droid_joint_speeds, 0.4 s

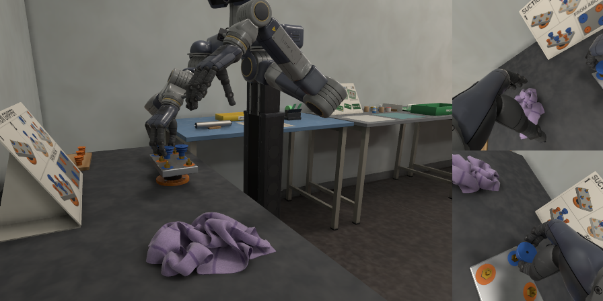R joints -22 61 -57 74 23 -82 50, 448 234 984, 0 6 -100, 87 49 3, 22, tips 14 28 123, 23 66 125, 6 65 124, -10 43 56, -22 42 51. L joints 89 76 -49 105 79 -96 6, 401 432 1141, 0 0 -100, -100 0 0, 96, tips 15 12 123, 21 -106 124, 4 -106 125, -13 -107 122, -28 -104 102. Torso joints 611. Base. Camera 783 1092 1213, -52 -82 -25, -84 54 0

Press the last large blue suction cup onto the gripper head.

[0.01, -0.06, -0.03, -0.02, -0.05, 0.08, 0.01, 0.90, 0.000, 0.000, 0.000, 0.001, 0.004, 0.002, 0.001, 0.003, 0.003, 0.000, 0.000, 0.000, 0.000, 0.000, 0.000, -0.01, 0.00, 0.00, -0.01, 0.00, 0.00, 0.00, 0.00, 0.000, 0.000, 0.000, 0.000, 0.000, 0.000, 0.000, 0.000, 0.000, 0.000, 0.000, 0.000, 0.000, 0.000, 0.000, 0.000, 0.000, 0.000, 0.000]
